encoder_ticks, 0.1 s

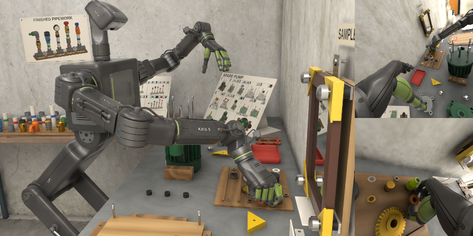R joints 76 26 -92 70 44 -72 85, 638 -182 4, 0 1 -100, 87 -49 -1, 14, tips 18 26 106, 18 67 108, 6 44 68, -10 40 61, -21 40 55. L joints 122 86 -87 114 119 -75 4, 372 297 339, 0 -25 -97, -82 55 -14, 96, tips 15 12 123, 21 -106 124, 4 -106 125, -13 -107 122, -28 -104 102. Torso joints 324. Base. Camera 724 -1033 487, -36 90 -25, 93 36 -5
2917,2341,1001,2850,2545,1232,3019,14,18,26,106,18,67,108,6,44,68,-10,40,61,-21,40,55,3440,3028,1058,3347,3397,1192,2097,96,15,12,123,21,-106,124,4,-106,125,-13,-107,122,-28,-104,102,324,0,0,2048

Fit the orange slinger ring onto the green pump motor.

2923,2344,1005,2855,2549,1226,3015,0,18,30,105,18,61,106,6,44,66,-10,41,58,-21,40,54,3440,3028,1058,3347,3397,1192,2097,96,15,12,123,21,-106,124,4,-106,125,-13,-107,122,-28,-104,102,324,0,0,2048
